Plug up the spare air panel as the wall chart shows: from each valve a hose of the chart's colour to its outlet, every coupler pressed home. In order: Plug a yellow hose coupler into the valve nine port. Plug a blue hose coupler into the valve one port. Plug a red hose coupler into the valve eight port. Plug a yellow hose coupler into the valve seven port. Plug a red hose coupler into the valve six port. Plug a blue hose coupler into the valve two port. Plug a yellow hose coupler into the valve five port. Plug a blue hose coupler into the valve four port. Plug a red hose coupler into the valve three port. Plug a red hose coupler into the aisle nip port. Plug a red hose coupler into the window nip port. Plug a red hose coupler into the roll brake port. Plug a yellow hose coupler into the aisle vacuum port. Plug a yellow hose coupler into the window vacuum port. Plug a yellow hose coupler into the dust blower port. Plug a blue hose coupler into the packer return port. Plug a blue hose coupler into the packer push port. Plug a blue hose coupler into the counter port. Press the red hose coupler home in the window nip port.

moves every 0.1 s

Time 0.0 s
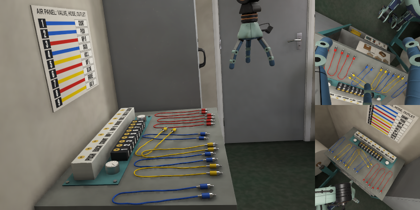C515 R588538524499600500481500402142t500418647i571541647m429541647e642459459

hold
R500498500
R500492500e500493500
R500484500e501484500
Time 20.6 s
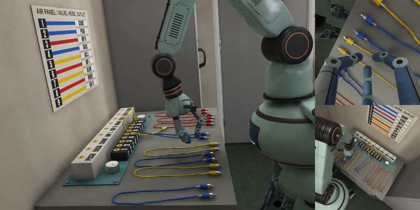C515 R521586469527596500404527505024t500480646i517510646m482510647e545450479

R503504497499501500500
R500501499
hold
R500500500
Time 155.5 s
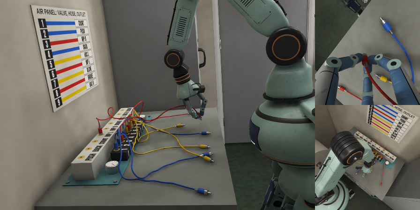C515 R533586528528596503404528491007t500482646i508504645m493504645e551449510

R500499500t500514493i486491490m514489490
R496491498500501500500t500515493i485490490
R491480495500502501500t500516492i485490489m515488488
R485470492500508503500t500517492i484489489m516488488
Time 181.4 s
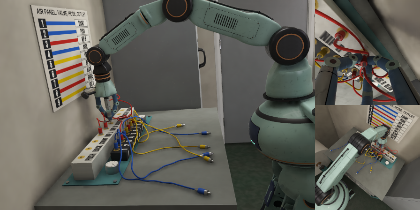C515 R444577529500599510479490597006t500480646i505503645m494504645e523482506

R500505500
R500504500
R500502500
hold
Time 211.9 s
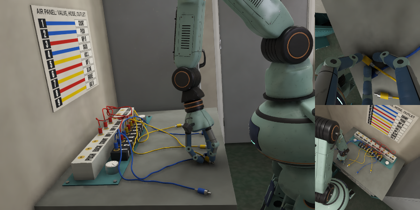C515 R531597452515596478446527580024t500481646i518510646m482510647e543453474

R501503498
R501502499
hold
Rm499500500
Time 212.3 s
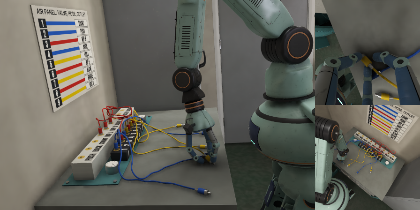C515 R531597452515596477446527580025t500479647i518510646m483510647e543453474

hold
Rm500499500
Ri497498500m504498500
hold
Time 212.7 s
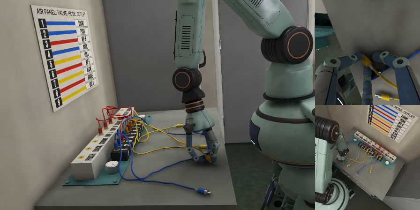C515 R531597452516596477446528580023t500479647i517510646m484509647e543453474

Ri497498500m504498500
Ri496498500m504498500
Rm504497500
Ri496498500m504497500
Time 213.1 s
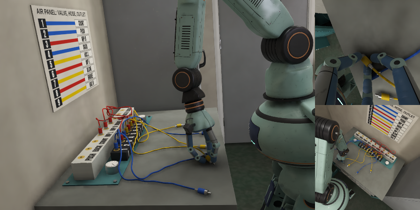C515 R531597452516596477446528580018t500479647i513508646m488507647e543453474

Ri496498501m501500500
Ri496498500
R500499500t500502499i499499499m503499498
R500496500t500507497i494496495m510494495
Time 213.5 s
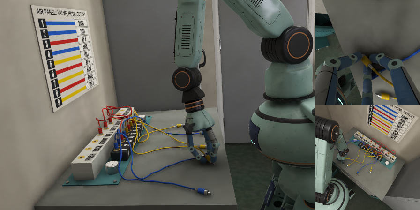C515 R531596452516596477446527580016t500479647i511507647m488507647e543453474

R500491500t500508497i493496495
R500486500t500507497i492496495m510494495
R500481500t500506498i491497496
R500477500t500507497i490496495m509495495
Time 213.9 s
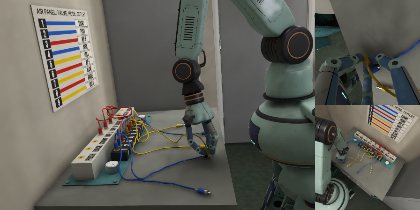C515 R531589452515596478446527580009t500482646i510505645m492504645e548449475

R500482500t500508497i490495495m509494495
R500493500i489494494m511494494
Rt500509496i488494493m512493493
Rt500510495i487493492m513493492
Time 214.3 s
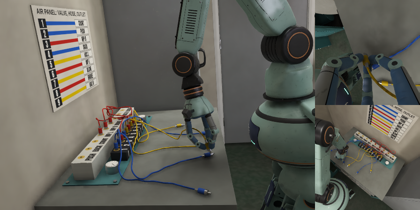C515 R531586452515596478446527580009t500482646i509505645m492504646e552445476

Rt500511495m513492492
Rt500512495i486492491m514492491
Rt500512494i485491490m515491490
Rt500513494i484491489m516490489
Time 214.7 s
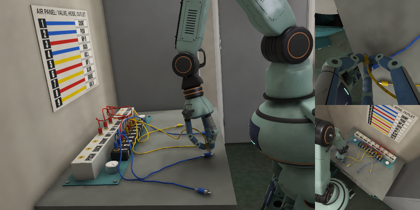C515 R531586452515596478446527580008t500483646i509505645m493504645e552446476

R500498500t500514493i483490488m517490488
R497490503500499500500t500512494i484491490m515491490
R494480508500498501500t500511495i486492492m514492491
R490469513501494501500i487493492m513492492
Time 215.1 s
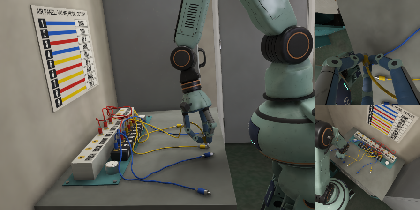C515 R529580454515596478444527578008t500483646i509505645m493504645e556443478

R487461517502489501500m512492492
R484456521504481503500t500512494i486492491m514491491
R481454525505473505500t500513494i485491490m515491490
R477455530505468506500
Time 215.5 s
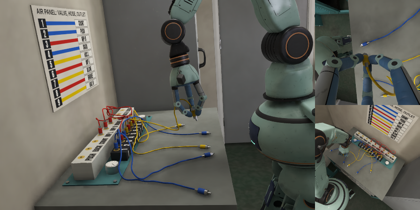C515 R522560465515598488420519557008t500483646i509505645m493504645e569435483

R474460534504466506500
R470468538503466506500t500512494
R467475542503465507500
R465483543502465508500
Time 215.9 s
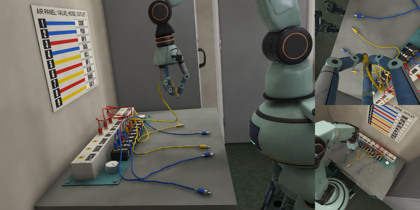C515 R509547483507600498401507510008t500483646i508505645m493504645e574433487

R463489542501466508500i486491491m514491491
R462493541500467507500
R463495538499469507500
R463497537498470507500
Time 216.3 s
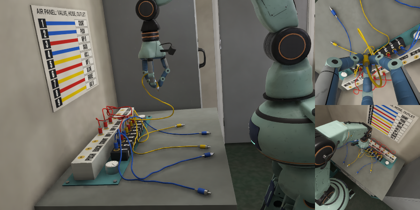C515 R493543501497600498408496462008t500483646i509505645m493504645e569435492

R464498536497471506500
R463499535497471506500
R463500535496471506500
R461501537496473505500
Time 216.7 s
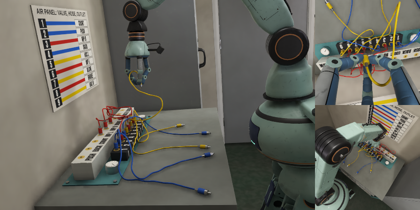C515 R477543517492599489434486427008t500483646i509505645m493504645e559441500

R458501540496475504500
R457503541497482503500
R456505541498489502500
R456509540m513492491
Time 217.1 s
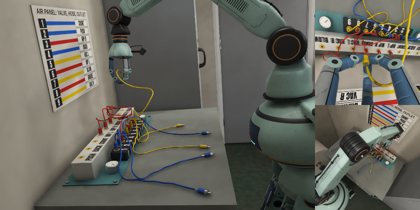C515 R458544535492598483454481414007t500483646i509505645m493504645e543457512

R459515537500499501500
R471530527
R484546514
R494549505
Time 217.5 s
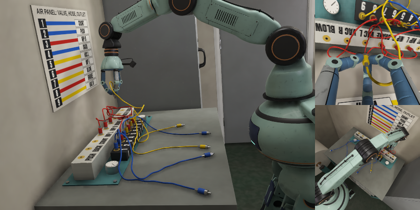C515 R448559546492598482454481413007t500483646i508505645m493504645e530476521

R499545500
R500537499
R500528500
R500516500
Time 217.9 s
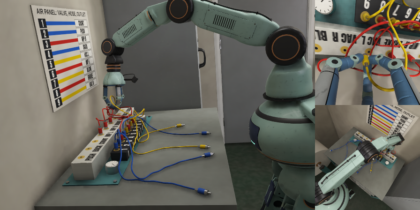C515 R448574546492598483454481413007t500483646i508505645m493504645e528483523

Ri485491491m515491490
hold
hold
R500500500
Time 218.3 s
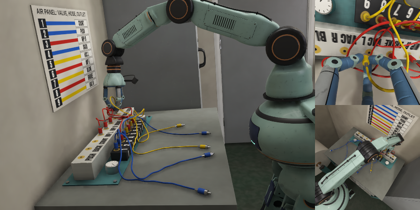C515 R448574546491598483454481413007t500482646i508505645m493504645e527483523

hold
hold
hold
R499505497502500500500
R498509495504500500500
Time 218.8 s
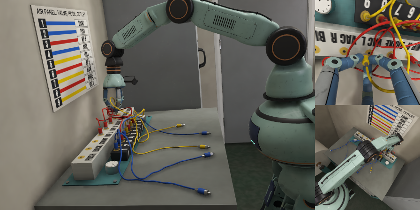C515 R447575545491598485454483413007t500482646i508505645m493504645e527483522

R498508494
R498505494
R497503491
R495501487
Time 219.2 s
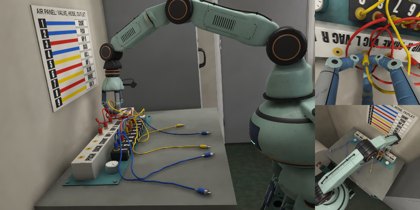C515 R446577542491599486454484413007t500482646i508505645m493504645e526483520

R495500486
R496500486
R498500492
hold
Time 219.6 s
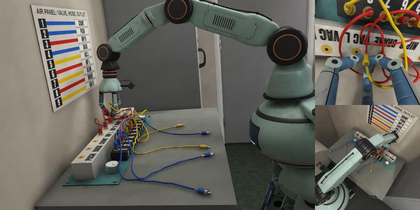C515 R445577537491599487454484413007t500482646i508505645m493504645e525483517

R501499505
R502499510
R502499511
R502499509
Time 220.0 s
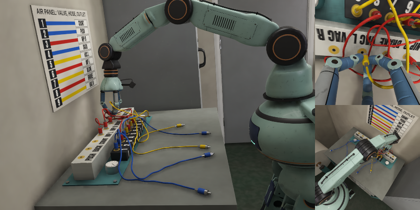C515 R445577541491599486454484413007t500482646i508505645m493504645e526483519

hold
R501500501
hold
hold
R499500500501500498500
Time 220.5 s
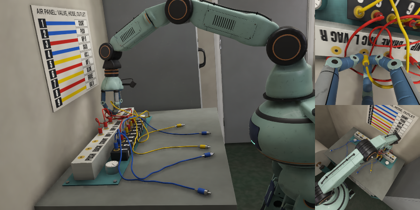C515 R446577542491599486454484413007t500482646i508505645m493504645e526483520

R499500500502500497500
R499502500
R500503500
R501504500
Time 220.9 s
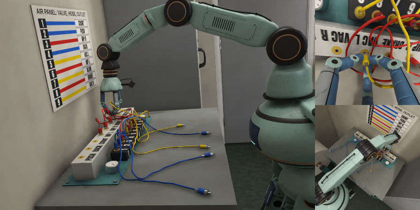C515 R446578542494599488453487413007t500482646i508505645m493504645e525485519

R500504500
R500503500
hold
hold
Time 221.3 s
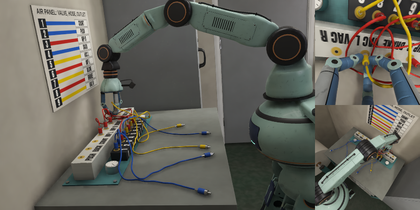C515 R446578542494599488453487413006t500482646i507506645m494504645e525486519

hold
R500506499t500520490i479486484m522487483
R500511499t500524486i474484478m526484477
R500514499i474483477m526484476
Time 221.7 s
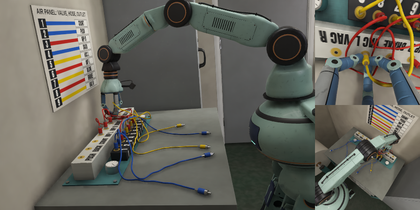C515 R446579542493599488453487413004t500483646i505506644m496504644e524486519

R500515498t500525486
R500514498t500524486m525484478
hold
hold
